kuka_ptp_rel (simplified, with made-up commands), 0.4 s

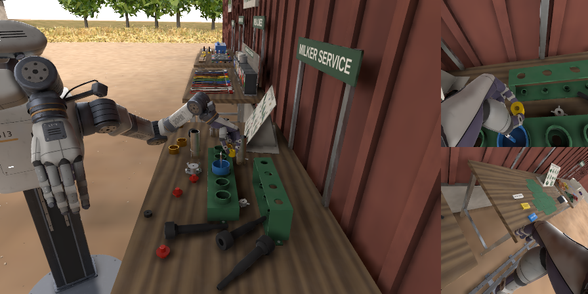R joints 114 6 -82 91 -103 97 -96, 508 91 329, 0 0 -100, 100 0 0, 96, tips 15 -12 123, 21 106 124, 4 106 125, -13 107 122, -28 104 102. L joints -46 40 83 125 53 -87 61, 250 641 168, 42 -9 -90, -22 -98 0, 9, tips 15 -30 124, 15 -64 125, 7 -45 63, -10 -43 56, -22 -42 51. Torso joints 585. Base. Camera 1042 86 641, -76 48 -43, 53 85 1

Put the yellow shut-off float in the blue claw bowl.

L: PTP_REL {A1 -0.56, A2 -3.40, A3 9.04, A4 -2.25, A5 15.22, A6 -2.13, A7 -18.84}
L: GRIP(0.0)
